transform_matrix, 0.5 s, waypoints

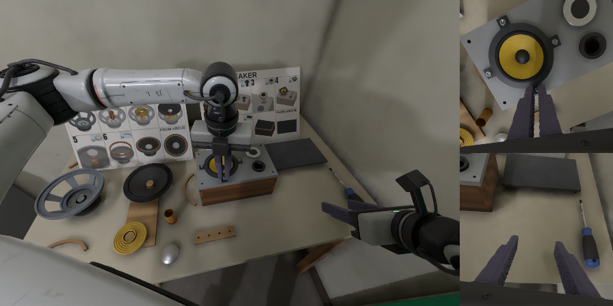R 444 -175 113, 58 26 -77, 41 -91 0, 60. L 431 136 139, 1 0 -100, 22 -98 0, 8. Base. Head 18 46. Camera 147 25 538, 66 22 -72, 31 -95 0
right matrix: 0.702 0.406 0.585 0.444 0.310 -0.914 0.263 -0.175 0.641 -0.003 -0.767 0.113; gripper: 0.060
left matrix: 0.975 0.221 0.008 0.431 0.221 -0.975 0.001 0.136 0.007 0.001 -1.000 0.139; gripper: 0.008
base: 0.000 0.000 0.000
head: 0.318 0.801

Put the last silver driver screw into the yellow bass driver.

right matrix: 0.702 0.406 0.585 0.444 0.310 -0.914 0.262 -0.175 0.641 -0.003 -0.767 0.113
left matrix: 0.975 0.220 0.008 0.431 0.220 -0.975 0.001 0.136 0.008 0.001 -1.000 0.129; gripper: 0.000
head: 0.317 0.801
